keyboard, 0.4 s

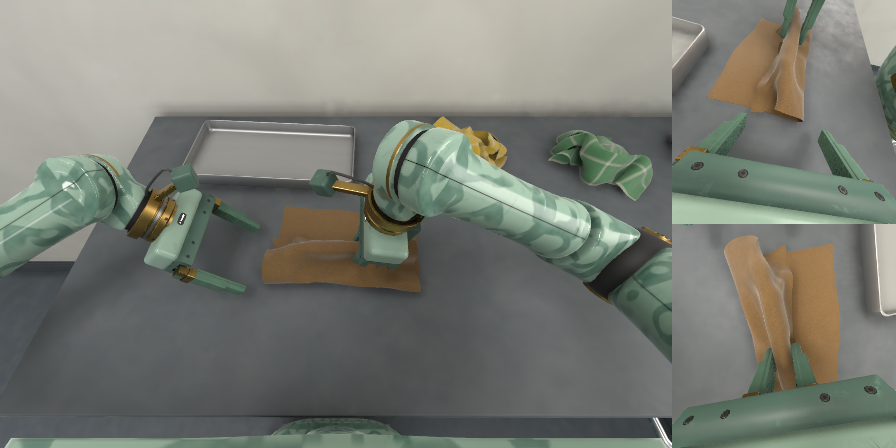R 39 405 238, -20 97 15, 5 -14 99, 22. L -145 417 232, 71 71 -3, -5 0 -100, 100. Base. Head 0 55. Camera 1317, 0 82 57, 100 0 0

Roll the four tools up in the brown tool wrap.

R> f9 s16 k2 x3
